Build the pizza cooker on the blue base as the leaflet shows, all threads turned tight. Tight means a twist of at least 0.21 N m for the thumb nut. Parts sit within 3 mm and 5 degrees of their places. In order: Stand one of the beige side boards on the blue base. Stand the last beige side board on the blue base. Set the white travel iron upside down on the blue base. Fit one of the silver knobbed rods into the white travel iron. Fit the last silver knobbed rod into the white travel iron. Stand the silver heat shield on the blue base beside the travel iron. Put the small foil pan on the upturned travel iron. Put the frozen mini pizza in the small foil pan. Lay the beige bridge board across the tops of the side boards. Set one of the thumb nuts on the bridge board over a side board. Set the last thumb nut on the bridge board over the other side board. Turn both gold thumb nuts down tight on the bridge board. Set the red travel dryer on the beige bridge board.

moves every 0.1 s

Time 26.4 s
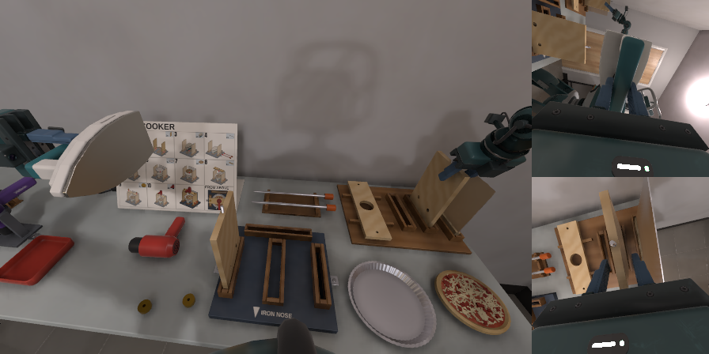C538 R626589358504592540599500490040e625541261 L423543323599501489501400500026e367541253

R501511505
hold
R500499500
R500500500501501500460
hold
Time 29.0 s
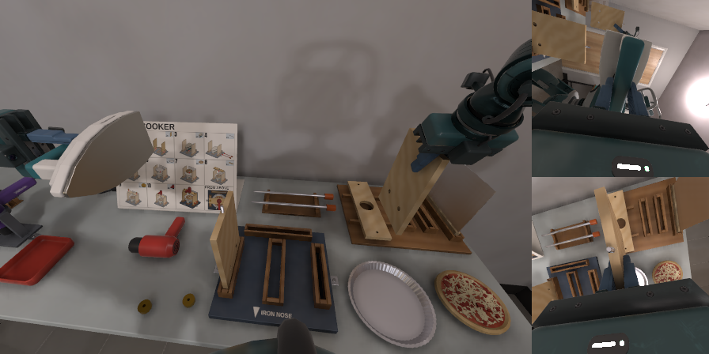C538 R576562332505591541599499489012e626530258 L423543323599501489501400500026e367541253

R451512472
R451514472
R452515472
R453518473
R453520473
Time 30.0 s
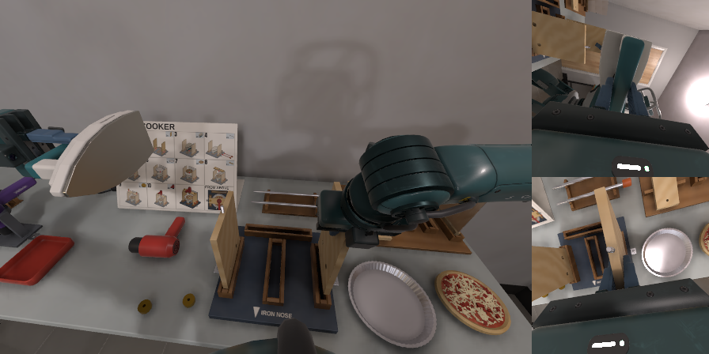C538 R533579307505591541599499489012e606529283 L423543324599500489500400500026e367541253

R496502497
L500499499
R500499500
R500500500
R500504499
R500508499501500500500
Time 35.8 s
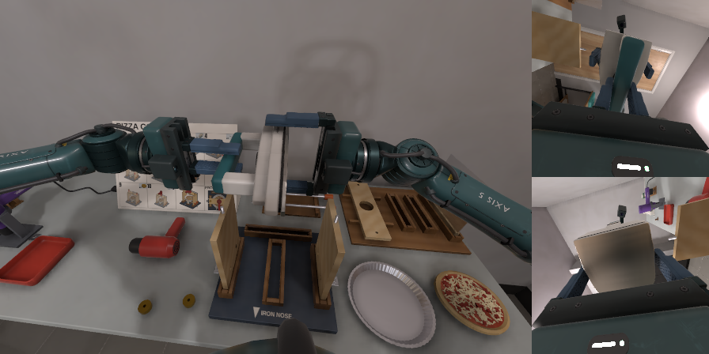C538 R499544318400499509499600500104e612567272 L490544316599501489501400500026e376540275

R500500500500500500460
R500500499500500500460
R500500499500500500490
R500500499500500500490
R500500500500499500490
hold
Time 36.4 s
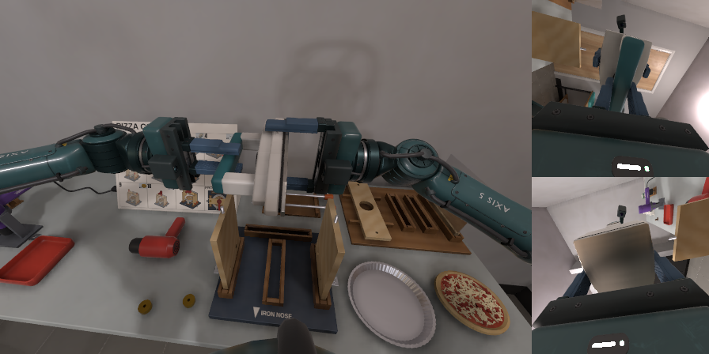C538 R499544318400499509499600500094e612567272 L490544316599501489501400500026e376540275

hold
R500500499500500500500
hold
hold
hold
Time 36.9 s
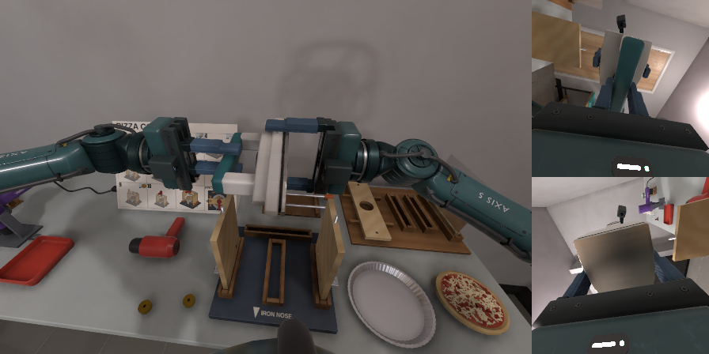C538 R499544318400499509499600500094e612567272 L490544316599501489501400500026e376540275

L500499500500500500534
hold
hold
R500497500
L500501499
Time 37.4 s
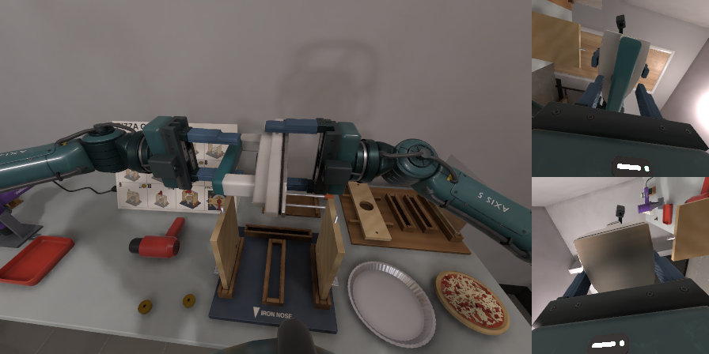C538 R499544318400500508500600500094e612567272 L490543316599501489501400500060e376539275

hold
L495500500
L485500502
L471500503
L458501503
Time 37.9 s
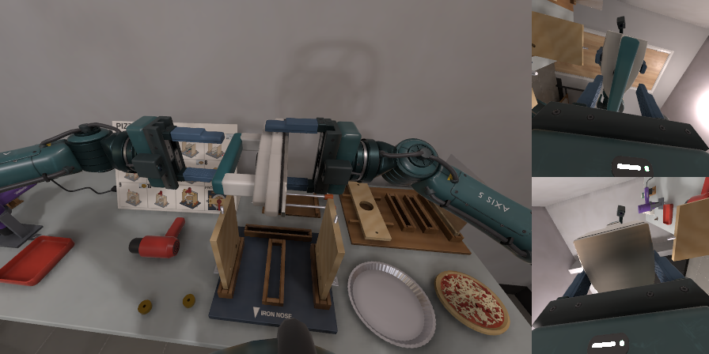C538 R499544318400500508500600500094e612567272 L482544317599501489501400500060e373540271

R499502500499500498500 L449502503
R499508500499500495500 L446503502
R500515500499500490500 L446505500
R501522500499500485500 L447506498
R501527501498500482500 L446507498
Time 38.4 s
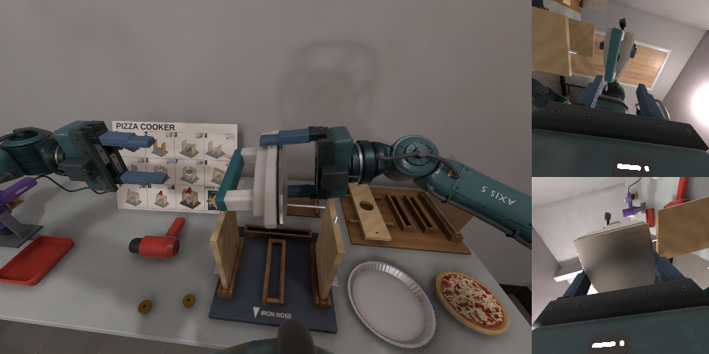C538 R499552318402517508517598498094e613561273 L453546318599501490501400500060e368541255

R501529501498500481500 L447507498
R502523501498501481500 L453506498
R502513502498501480500 L464504498
R502508502498500480500 L478503499
R502512502497500481500 L491502500
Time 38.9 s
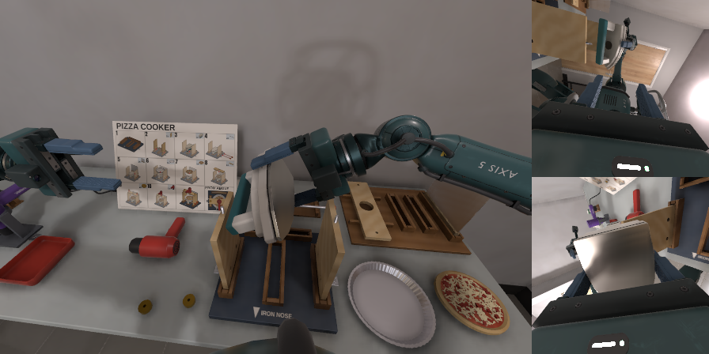C538 R500562319415551507551586495094e612546278 L434548317599501489501400500060e366541248

R503519501497500481500
R503525500498500481500
R503529500498500481500
R503531499498500481500
R504530499498500480500
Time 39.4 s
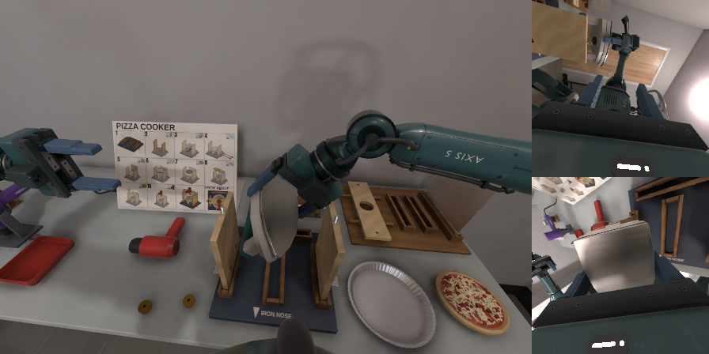C538 R502577319438578505578563492094e605538285 L434549317599501489501400500060e366541248

R505529499498500480500
R505529500498500481500
R505529500498500481500
R504528499498500481500
R504528499498500480500
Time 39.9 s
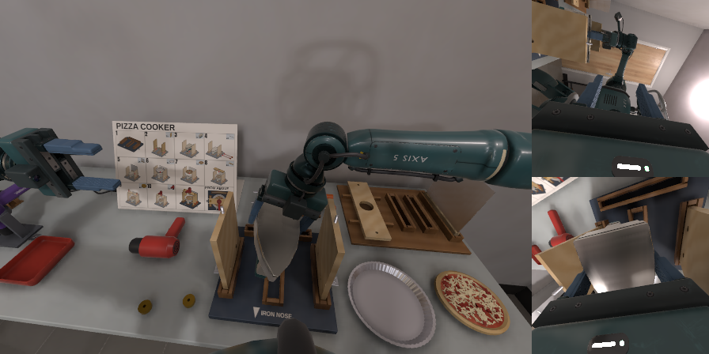C538 R504592319469595502595531491094e593533292 L435549317599501489501400500060e366541248

R505528499498500480500
R505527500498500481500e468494512
R505523499498500483500
R503517499498500487500
R502509500499500492500
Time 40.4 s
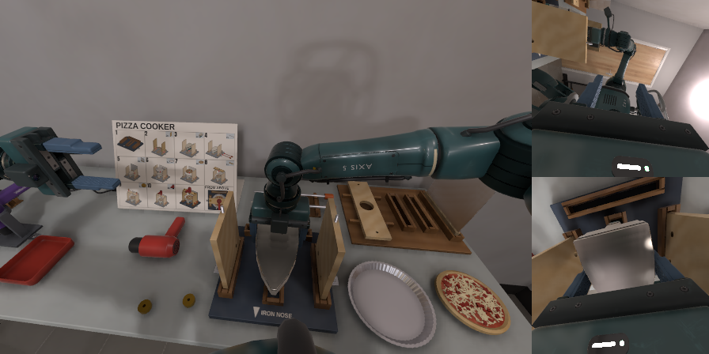C538 R506604319499600499599501490094e577531298 L435548317599501489501400500060e366541248

R501504500
hold
hold
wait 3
R500496499 L499500500
hold
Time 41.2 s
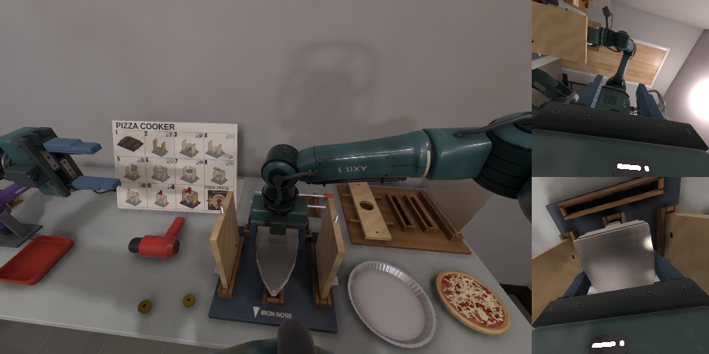C538 R506605319500600499600500490094e576531299 L434548317599501489501400500060e366541248

R500497500
hold
hold
R500502499499500500500
R499506499
R499509499
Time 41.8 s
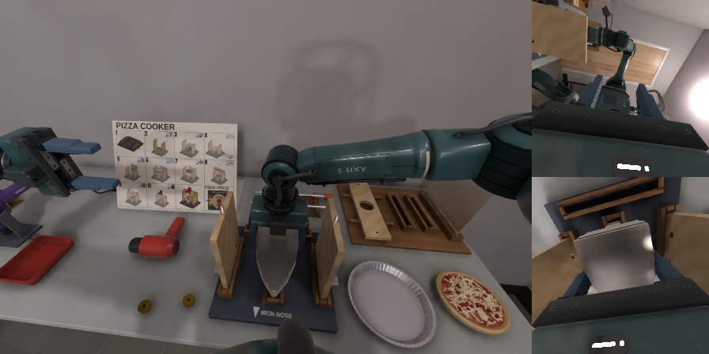C538 R506606319500600498600500490094e576532299 L434548317599501489501400500060e366541248

R499509499
R500509500 L500500500
R500509500
R500509500
R500509499
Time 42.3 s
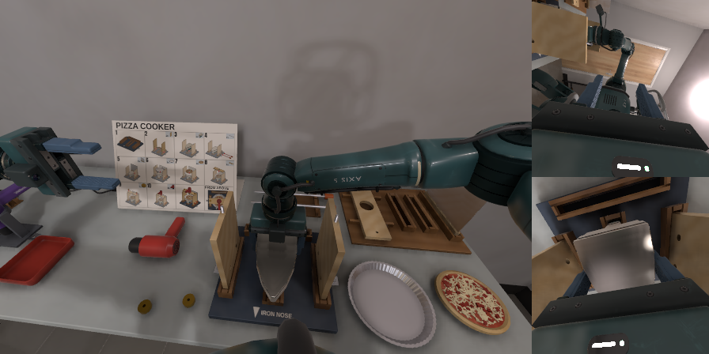C538 R506612319500600498600500490094e575535299 L434548317599501489501400500060e366541248

R500505500
R500501500
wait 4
R500500500
hold
hold
R500500500500500500516
hold
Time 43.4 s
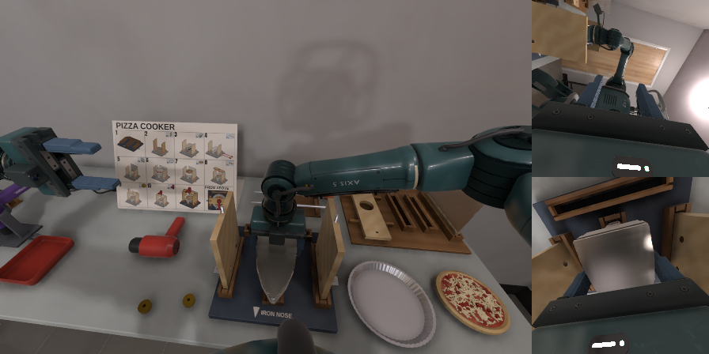C538 R506613319500600498600500490095e575536299 L434548317599501489501400500060e366541248

hold
hold
hold
hold
R500495499
R500485499
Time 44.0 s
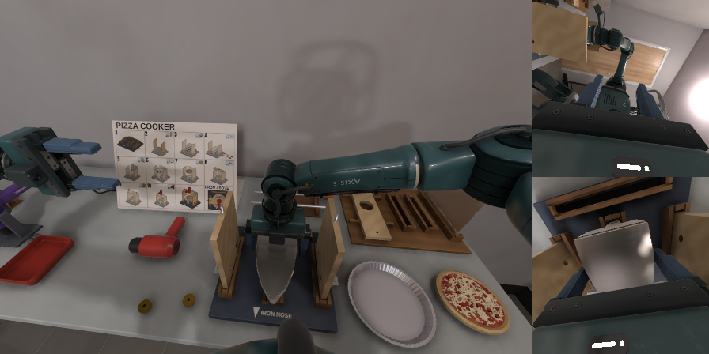C538 R506612319500600498600500490110e575535299 L434548317599501489501400500060e366541248

R501472504501498501500
R503461511503495501500
R506457522505489502500
R510460534509482503500
R514467541511477504460
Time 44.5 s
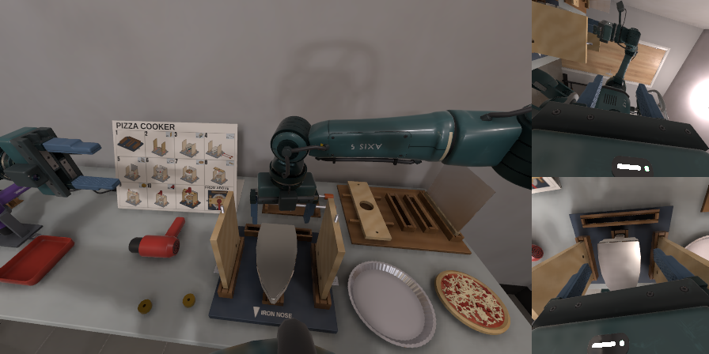C538 R509593329495600508599504510110e579527297 L434548317599501489501400500060e366541248

R520471543513475504460
R528478539513474504460
R537486534514473505460
R544496528513474505460
R548502522512476505460e543513476
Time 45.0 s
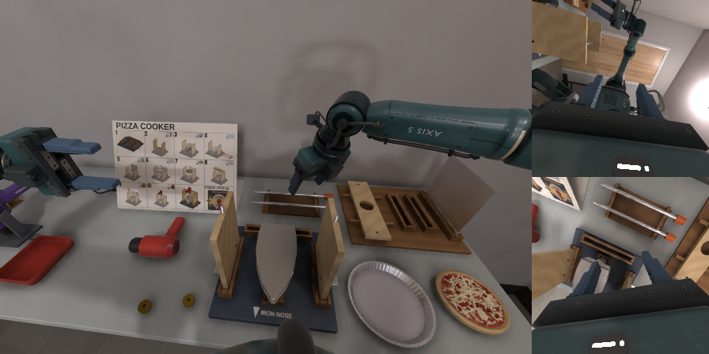C538 R527585347479595524584505554069e596528290 L434548317599501489501400500060e366541248

R548509519512476504463
R546514518513475504500
R541522519513474504500
R537529519513474505500
R531536518513474505500
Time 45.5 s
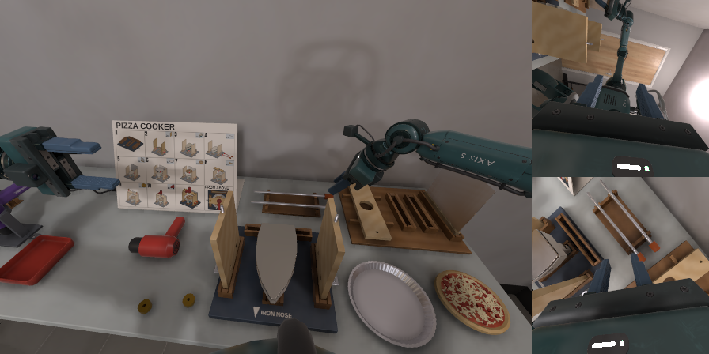C538 R549596357458586530552495586036e612540278 L434548317599501489501400500060e366541248

R526541517513475504500
R521544516513476504500
R518545515513477504500
R515540513511480503500
R511531510508484502500
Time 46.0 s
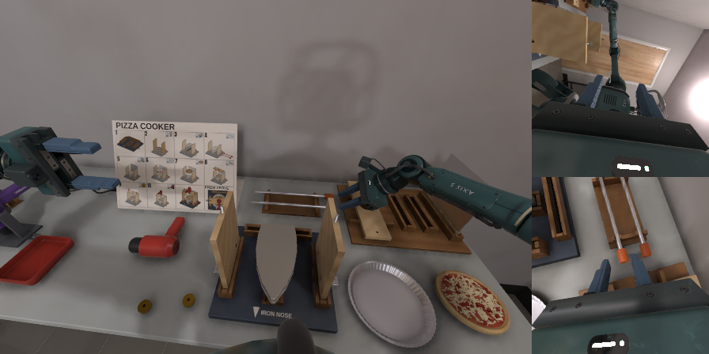C538 R559617364441576527516479596036e610559278 L434548317599501489501400500060e366541248

R507519506506490501500
R503508502503495501500
hold
hold
hold
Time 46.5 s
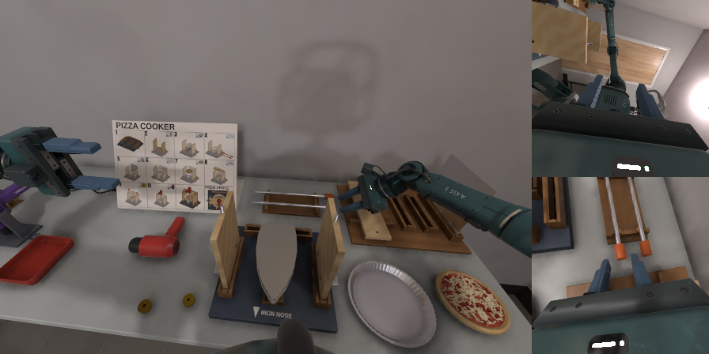C538 R560621365438574525510475596036e607563279 L434548317599501489501400500060e366541248

R496505502500501499500
R491511504501501498500
R487516505
R487516506500500499500
R488514505
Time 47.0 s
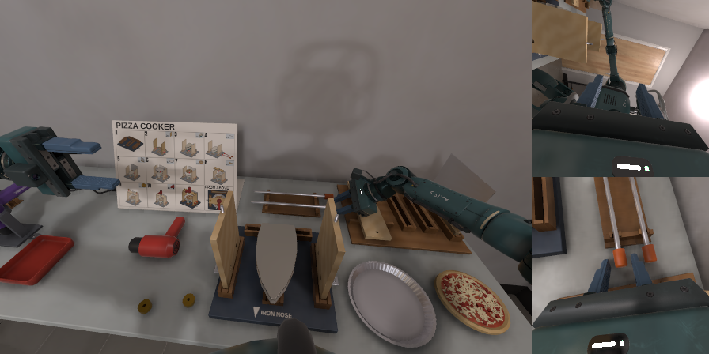C538 R555627367439575526510475596036e603565282 L434548317599501489501400500060e366541248

R490511504
R495507502
hold
hold
R500500500500500500464
hold
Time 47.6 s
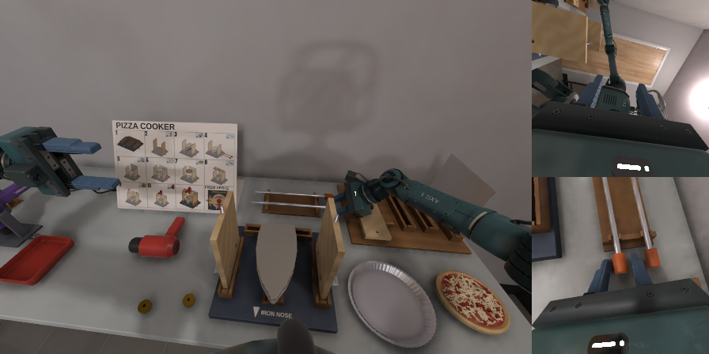C538 R553629368439575526510475596036e600567283 L434548317599501489501400500060e366541248

hold
hold
hold
hold
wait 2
R500488500
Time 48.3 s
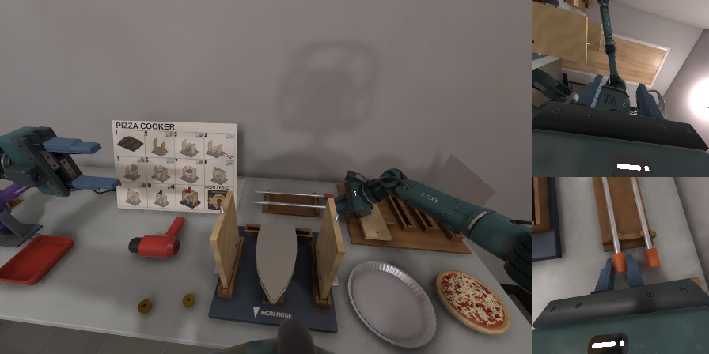C538 R553629368439575526510475596021e600567283 L434548317599501489501400500060e366541248

R503476500
R515464499498500500500
R528459497496500501500
R539457496495500501500
R542459495495500501500
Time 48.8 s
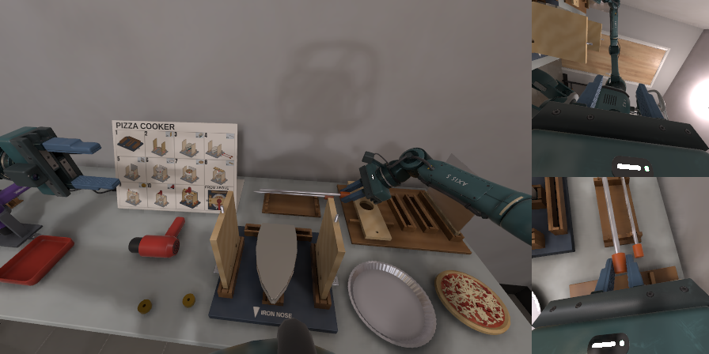C538 R563612367439576523510479597021e606558281 L434548317599501489501400500060e366541248

R543461493495500501500
R544463489494500501500
R545468482494500501500e514480490
R545473475494500501500
R544480467494500501500
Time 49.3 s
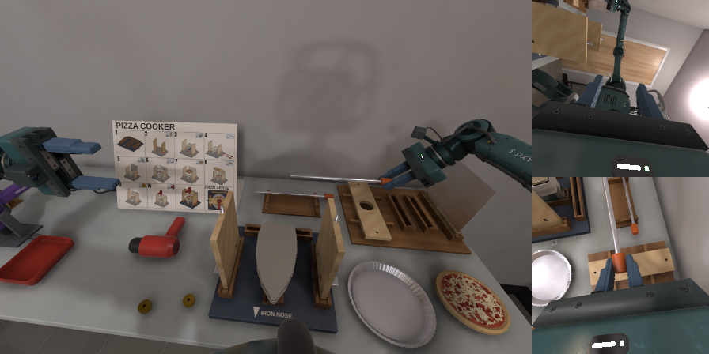C538 R586594360438577515511489599021e613548277 L434548317599501489501400500060e366541248

R541486461493500501500
R538492456494500501500
R534497453494499501500
R530504450494499500500
R525510448493500501500
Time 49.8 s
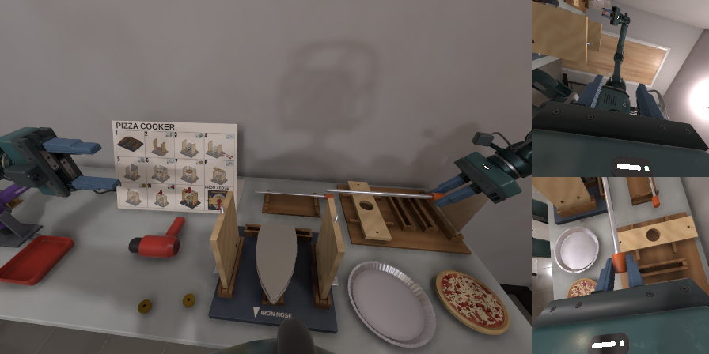C538 R605591337438578507510500599021e626546259 L434548317599501489501400500060e366541248

R518518447493500501500
R511524448493500501500
R502531451494500501500
R495535454494500501500
R490538457494500501500
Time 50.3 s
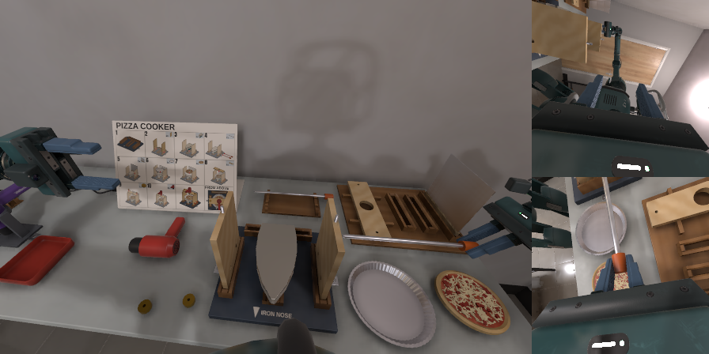C538 R610604310437577498511511599021e633547239 L434548317599501489501400500060e366541248

R488538460494500501500
R489532467495500501500
R491523477
R495512488498499500500
hold
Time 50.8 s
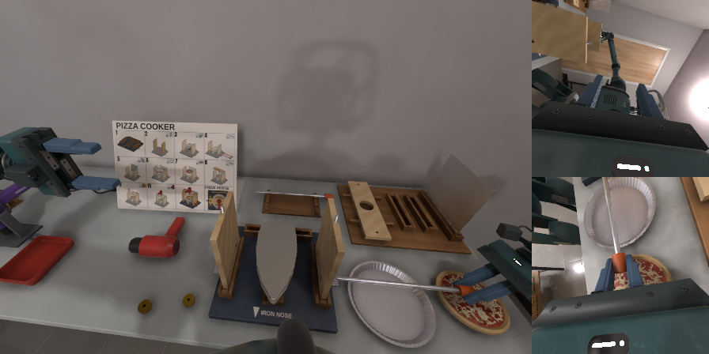C538 R605618296436577492510519598021e634548231 L434548317599501489501400500060e366541248

R500500500500500500500
hold
hold
hold
R500500500500500501500
R497499501
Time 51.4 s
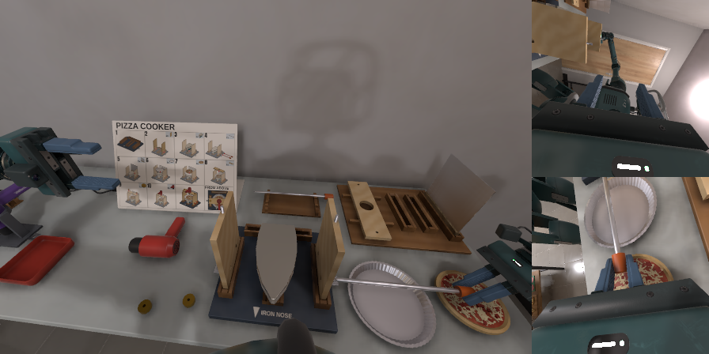C538 R605618295436576492510519598021e634548231 L434548317599501489501400500060e366541248

R491499501
R487499502
R487500502
R488500502
R490500501
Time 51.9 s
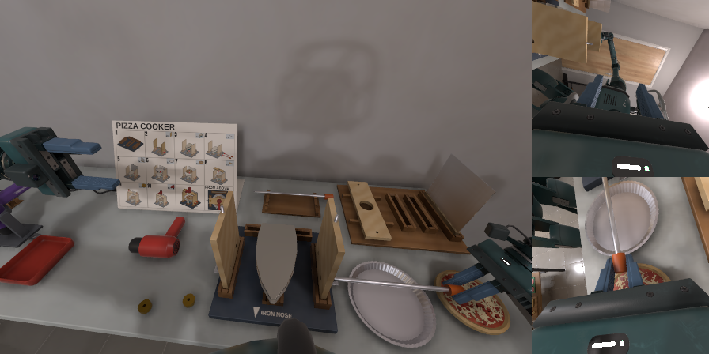C538 R599618296436576492510519598021e634548231 L434548317599501489501400500060e366541248

R493500500
R497500500
hold
hold
hold
R488499501
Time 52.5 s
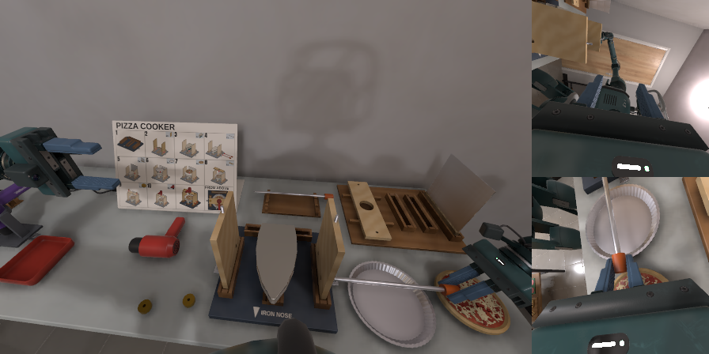C538 R597618296436576492510519598021e634548231 L434548317599501489501400500060e366541248

R476500503
R463500504e499501509
R457500505e499500510
R453499505
R453499504
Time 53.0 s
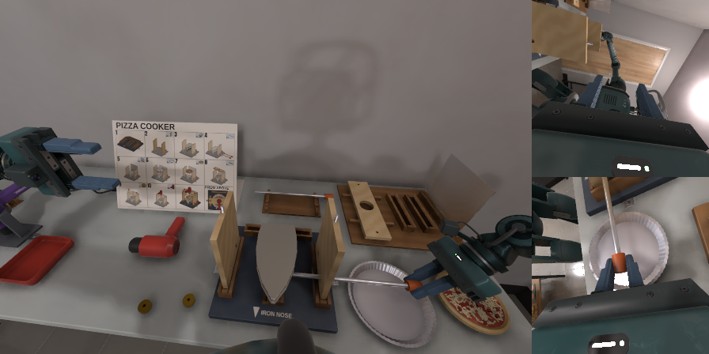C538 R577618299436576492510519598021e633549236 L434548317599501489501400500060e366541248

R453499504
R454500505
R454500505
R456500504
R464499503
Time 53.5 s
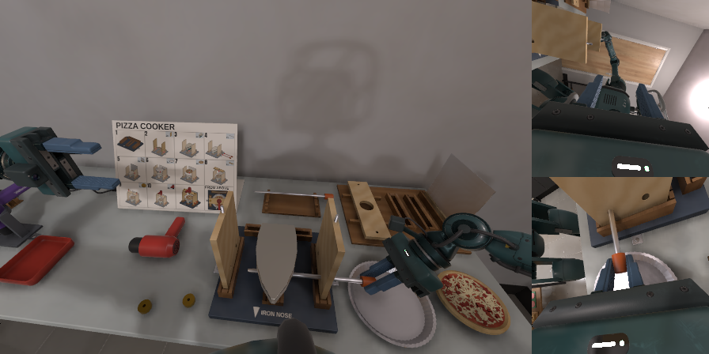C538 R553619301436576492510519598021e630553246 L434548317599501489501400500060e366541248

R473499503
R486499502
R495500500
hold
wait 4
R500500501
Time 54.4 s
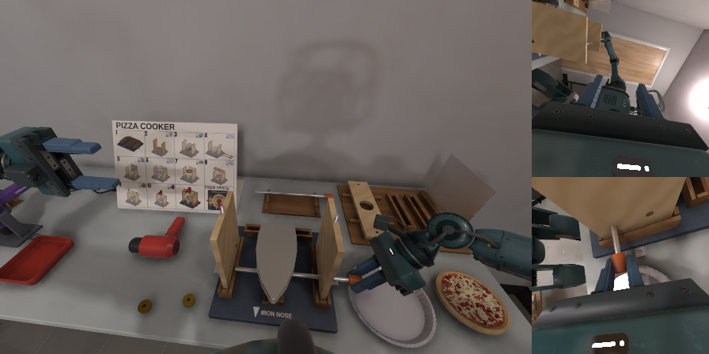C538 R548618302436576492510519598021e629555250 L434548317599501489501400500060e366541248

hold
R500500500
hold
hold
R494501500
R489501501e497499508
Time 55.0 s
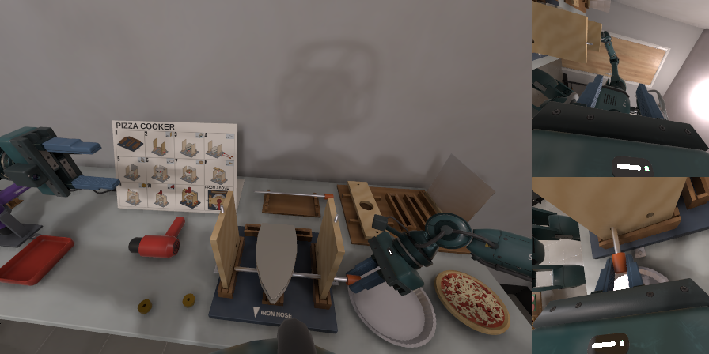C538 R546619302436576492510519598021e628555251 L434548317599501489501400500060e366541248

R487500501
R489500501
hold
R498500500
hold
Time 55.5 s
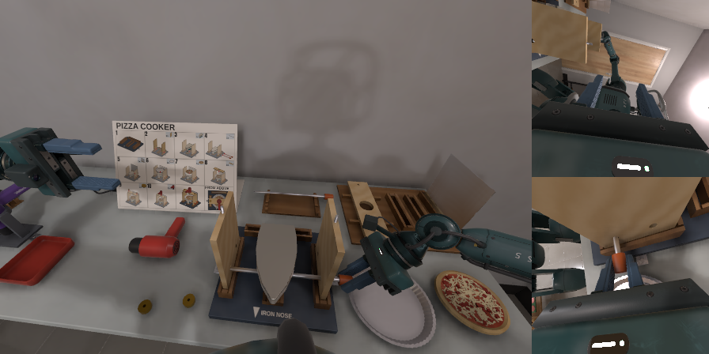C538 R543619302436576492510519598021e627555254 L434548317599501489501400500060e366541248

hold
R493500501
R486499502
R482499503
R484499502500501501500
R490500501
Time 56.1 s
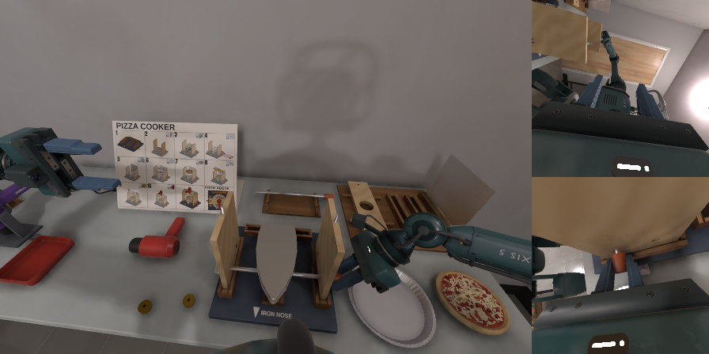C538 R537619303436576492510519598021e625557258 L434548317599501489501400500060e366541248

hold
hold
hold
R500500500500500500515
hold
